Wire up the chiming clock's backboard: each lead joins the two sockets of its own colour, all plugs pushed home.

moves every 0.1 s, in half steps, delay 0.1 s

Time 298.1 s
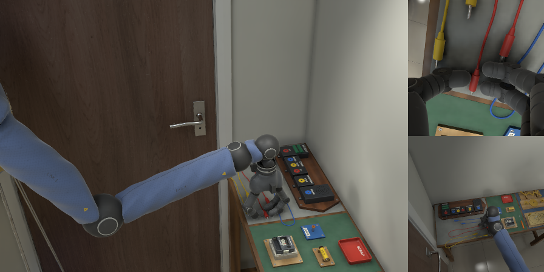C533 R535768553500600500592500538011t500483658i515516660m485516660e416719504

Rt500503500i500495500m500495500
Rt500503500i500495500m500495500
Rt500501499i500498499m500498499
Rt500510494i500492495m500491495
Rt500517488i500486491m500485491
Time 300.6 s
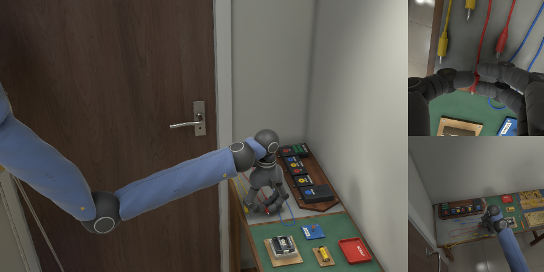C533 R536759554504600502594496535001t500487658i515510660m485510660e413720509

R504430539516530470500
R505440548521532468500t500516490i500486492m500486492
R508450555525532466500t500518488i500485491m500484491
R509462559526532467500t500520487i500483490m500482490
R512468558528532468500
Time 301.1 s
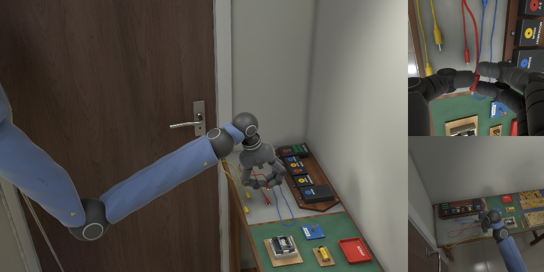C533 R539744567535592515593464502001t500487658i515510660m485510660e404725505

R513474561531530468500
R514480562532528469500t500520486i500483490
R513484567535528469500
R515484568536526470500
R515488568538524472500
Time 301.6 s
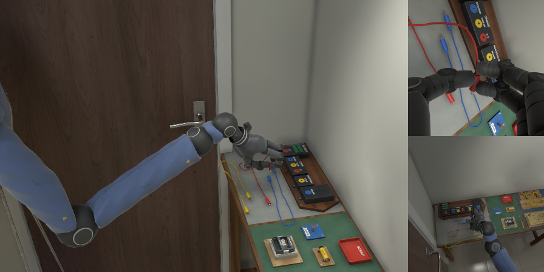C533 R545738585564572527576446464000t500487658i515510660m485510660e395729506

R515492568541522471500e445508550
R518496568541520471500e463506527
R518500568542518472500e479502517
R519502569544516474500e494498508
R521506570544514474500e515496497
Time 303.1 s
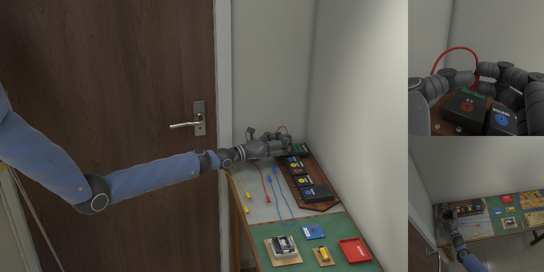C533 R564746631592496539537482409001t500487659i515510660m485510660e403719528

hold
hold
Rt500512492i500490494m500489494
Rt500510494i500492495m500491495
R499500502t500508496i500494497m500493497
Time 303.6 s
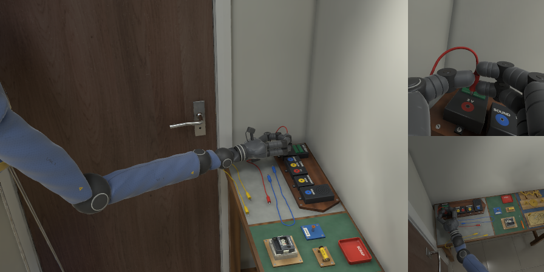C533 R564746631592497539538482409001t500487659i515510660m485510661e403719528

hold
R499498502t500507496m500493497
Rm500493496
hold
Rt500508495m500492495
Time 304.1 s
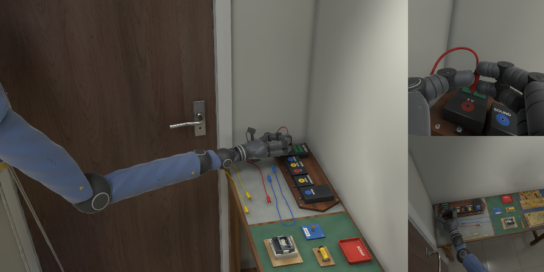C533 R564746631592497539538482409001t500486659i515510661m485511661e404719528

R494498501502500501500t500509495i500493496
R493502499501500506500
R491504498499500507500
R490504497499500507500t500510494i500492495m500491495
R491504498499500507500
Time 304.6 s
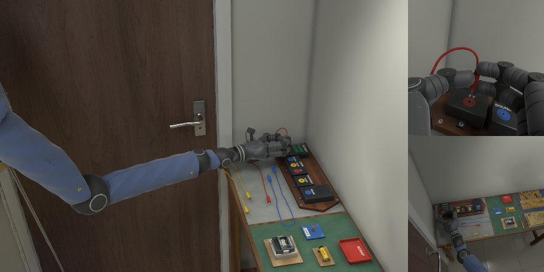C533 R563748630592501539539484409001t500486659i515510661m485510661e401720527

R491502498499500507500
R493504499501500506500t500511493i500491494m500490494
R496506499
R499508502
R500506503t500513492i500490494m500489493
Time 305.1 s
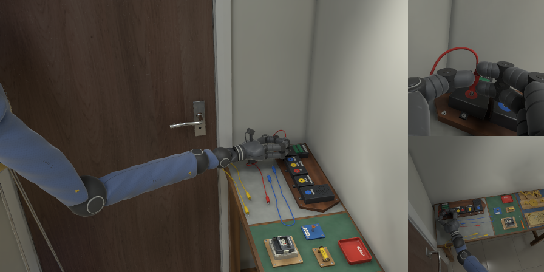C533 R562750630592505539539486409001t500487659i515510660m485510661e400720527

R503504502
R502506501
R499506502t500514491i500489493m500488493
R499504502
R497508500t500515491i500488493m500487493
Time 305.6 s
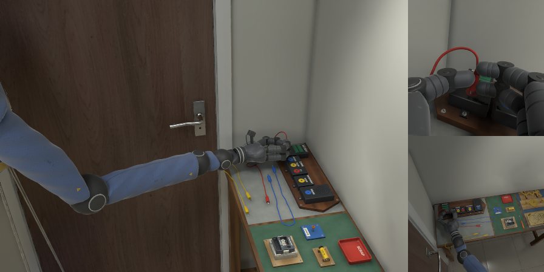C533 R563752630592505539539486409001t500487659i515510660m485510661e402720528

hold
Rt500515490i500487492m500486492
R497508500t500516490
Ri500486492m500485492
Rt500517489i500486491
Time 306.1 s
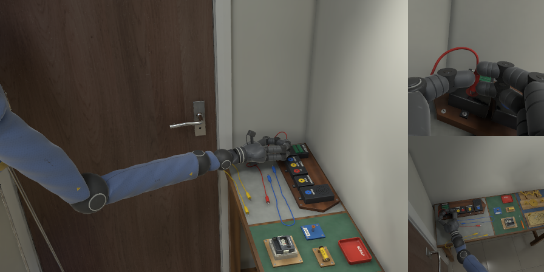C533 R563752630592505539539486409001t500487659i515510661m485510661e402719529

R496512499
R496516499t500517488i500485491m500484491
R496520499
R494524498t500518487i500484490m500483490
R494528498
R494532498
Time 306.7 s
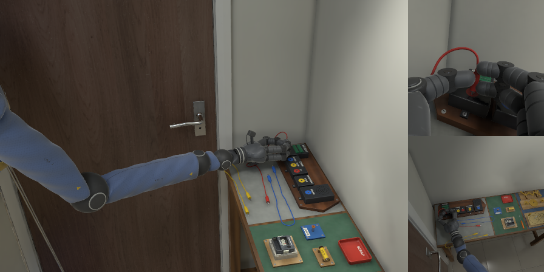C533 R563752631592504539539486409000t500487659i515510661m485511661e402719529

R492536497t500519487i500483489m500482490
R492538497
R491542495t500520486i500482488m500481489
R491546495
R491550495
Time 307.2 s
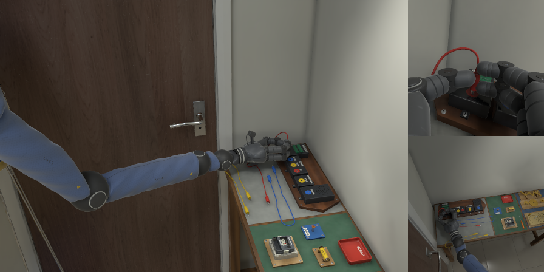C533 R563752631592504539539486409000t500488659i515510661m485511660e403718530

R497500500499500502500
Rt500521485i500481487
R500494500
hold
hold
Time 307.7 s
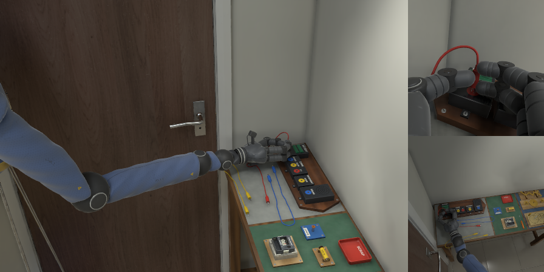C533 R564753631592505539539486409001t500487660i515511662m485511661e402719529

hold
hold
R496500499
R496504499
R497506500
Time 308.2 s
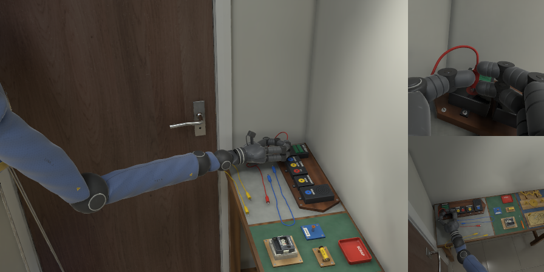C533 R563753630592505539539486409001t500487660i515511662m485511661e401720529

R497508500
R496512499499500502500
R496516499
R496522499
R496526499
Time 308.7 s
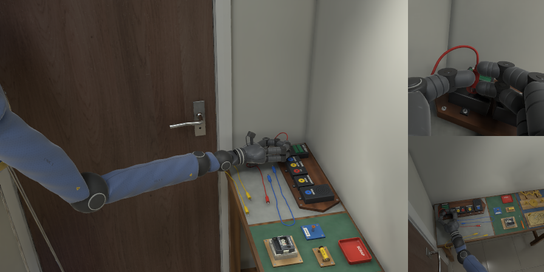C533 R563753630592504539539486409001t500487660i515511662m485511661e402719529

R494528498
R494532498
R494536498
R492540497
R492542497
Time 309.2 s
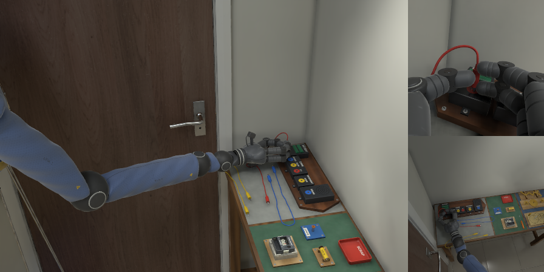C533 R563754631592504539539486409001t500487660i515511662m485511661e403718530

R499500502500500500500
R497498500
R499500502
R496500499500500500500
hold
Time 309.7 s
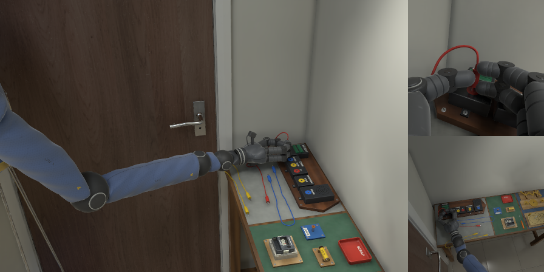C533 R563753631592505539539486409001t500487660i515511662m485511661e402719530

hold
hold
hold
hold
hold
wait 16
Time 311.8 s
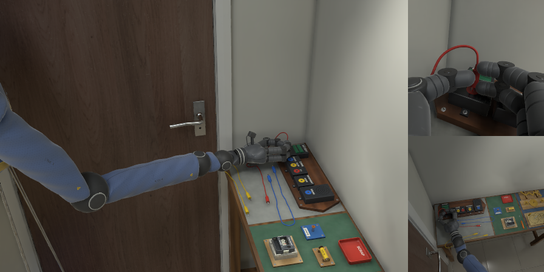C533 R563753631592505539539486409001t500487660i515511662m485511661e402719529

hold
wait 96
R494492498
R492480497
R488466486
R485460470496500502500
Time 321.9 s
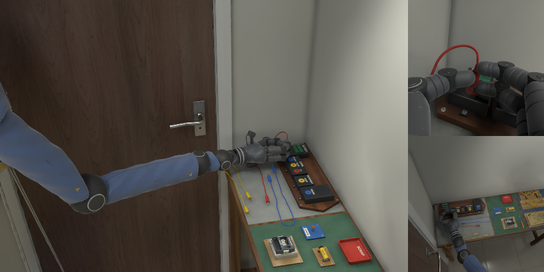C533 R562751630592505539539486409001t500487660i515511662m485511661e399721527

R481468449480498509500
R477478439462496516500
R473488435454494519500e500520426
R473490438453492521500
R476494440454488522500
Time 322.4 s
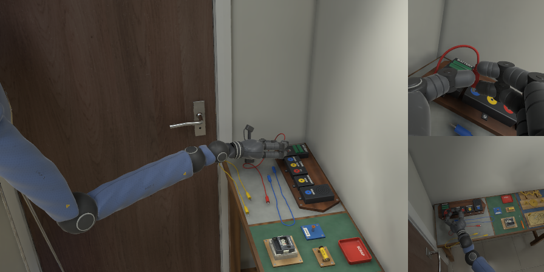C533 R557745614589528537545466417001t500487660i515511662m485511661e395728509

R479496440454486522500
R479496440454484522500
R479498440456482524500
R479500440457478525500e542488454
R481500441459476526500e541486468
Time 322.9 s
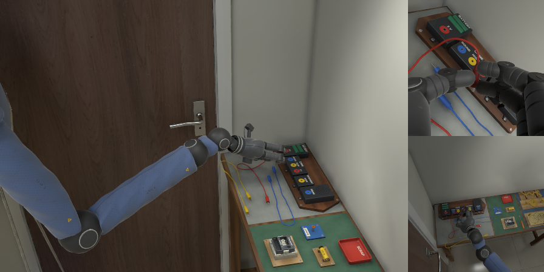C533 R550746597574560531565448445001t500487660i515511662m485511661e403727494

R481500441460476527500
R481504441462474528500
R482504442464470530500
R481506444466470529500
R481510444468470531500
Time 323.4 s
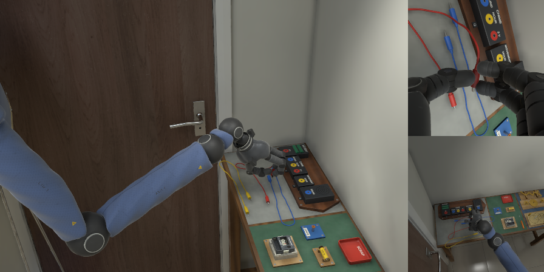C533 R544748580549584521587454483001t500487660i515511662m485511661e407725497

R482514442469468532500
R482516445472466532500
R483518448474466533500
R481524447475466534500
R483530448478466534500
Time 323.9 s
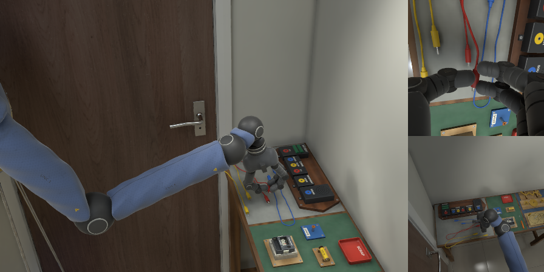C533 R539754563518598508596481521001t500487660i515511662m485511661e412720513

R482538458486474527500
R487540469491484518500
R491536483
R496524492
R496512499499500502500
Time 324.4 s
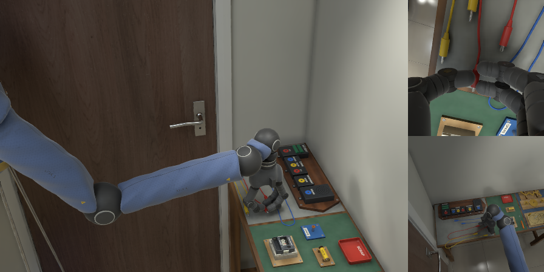C533 R535764553500600500592500538001t500487660i515511662m485511661e415718514

hold
hold
hold
hold
R497498500
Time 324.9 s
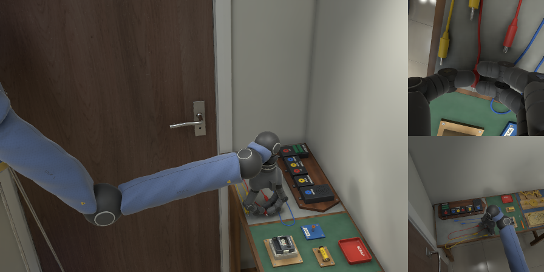C533 R535765553499600500592501539001t500487660i515511662m485511661e415718514

R499502502
R499506502
R499506502501500498500
R499508502
R497506500
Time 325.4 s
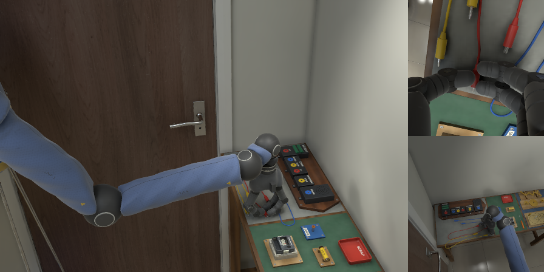C533 R535767553500600500592500539001t500487660i515510662m485511661e415718513

R497496500
R497496500
hold
hold
hold
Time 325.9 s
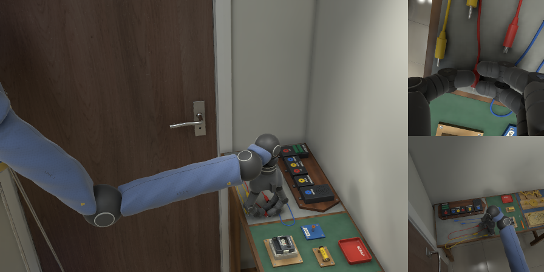C533 R535767553500600501592500539001t500487660i515511662m485511661e415718513

hold
Rt500515490i500487492m500486492
Rt500504498i500497499m500496499
R497496500498500499500t500499500i500501500m500501500
Rt500497500i500503500m500502500
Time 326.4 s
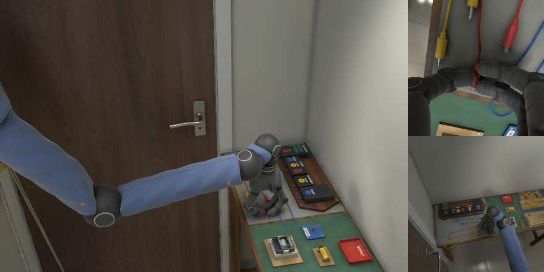C533 R535767553500600500592500539002t500486660i515511662m485511662e415718513

Rt500496499i500504499m500503499
Rt500495499i500507499m500505499
Rt500493499i500509499m500509499
Ri500506499m500507499
Rt500497500
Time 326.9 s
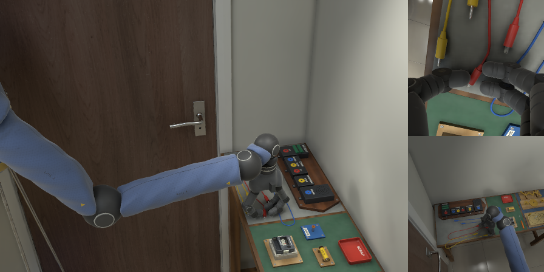C533 R535767553500600500592500539019t500478659i515520660m485519660e415718512

hold
hold
hold
R498498503500504500500
R498498506500514500500
R498498506500522500500
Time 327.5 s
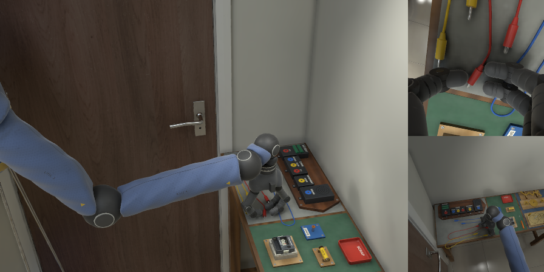C533 R535767554500600500594500534021t500477659i515521660m485521660e415718512

R498498506500526500500
R498498506501528498500
R498496506501528498500
R498498506500524500500
R499500504500514500500
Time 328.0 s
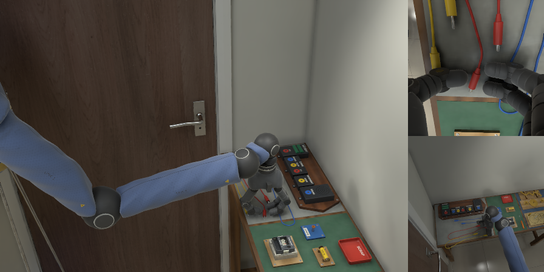C533 R535767555500600500600500509021t500477659i515521660m485521660e415718512

R499504502
R497504500
R497496500
hold
hold
